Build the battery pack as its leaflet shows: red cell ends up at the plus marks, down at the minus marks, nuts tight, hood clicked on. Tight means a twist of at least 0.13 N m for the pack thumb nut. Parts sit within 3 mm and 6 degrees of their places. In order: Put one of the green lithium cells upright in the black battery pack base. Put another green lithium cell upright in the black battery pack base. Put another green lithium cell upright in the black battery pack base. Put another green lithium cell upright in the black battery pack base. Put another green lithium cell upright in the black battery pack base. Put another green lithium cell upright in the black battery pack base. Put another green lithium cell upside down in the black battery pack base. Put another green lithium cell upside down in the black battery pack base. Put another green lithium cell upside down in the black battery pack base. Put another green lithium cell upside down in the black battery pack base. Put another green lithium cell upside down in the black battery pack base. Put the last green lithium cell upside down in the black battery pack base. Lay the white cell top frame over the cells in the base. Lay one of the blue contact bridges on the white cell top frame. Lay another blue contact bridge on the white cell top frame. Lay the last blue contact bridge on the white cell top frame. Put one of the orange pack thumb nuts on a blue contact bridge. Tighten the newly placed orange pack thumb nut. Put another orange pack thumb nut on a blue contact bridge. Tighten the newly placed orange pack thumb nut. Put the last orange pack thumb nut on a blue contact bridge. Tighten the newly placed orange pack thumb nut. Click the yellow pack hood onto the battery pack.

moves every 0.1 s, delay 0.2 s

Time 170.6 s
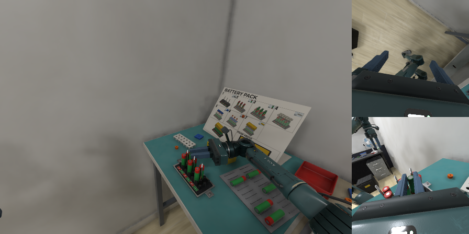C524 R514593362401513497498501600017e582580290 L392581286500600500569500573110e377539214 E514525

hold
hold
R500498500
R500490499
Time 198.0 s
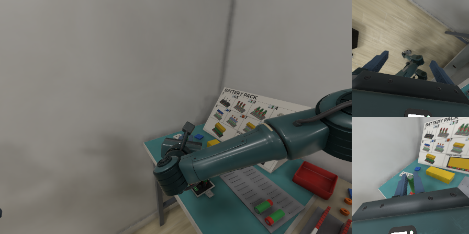C524 R510570359523517596597500476017e562523297 L392581287500600500569500573110e377539214 E514525

R500529500e492517506
R500536500e491523507
R500537500e491523506
R500528499
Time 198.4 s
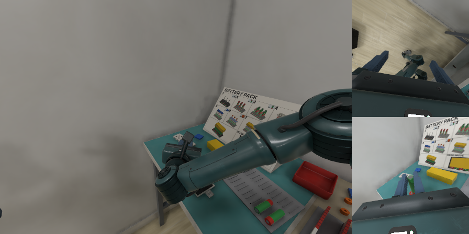C524 R511576361523513596597500476017e558526298 L392581286500600500569500573110e377539214 E514525

R500518499
R500513500
R500512500
R500509500
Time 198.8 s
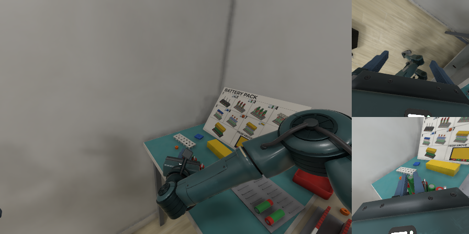C524 R511589360523513596597500476017e555535300 L392581286500600500569500573110e377539214 E514525

R500505500
R500502500500500500500
hold
R500500500
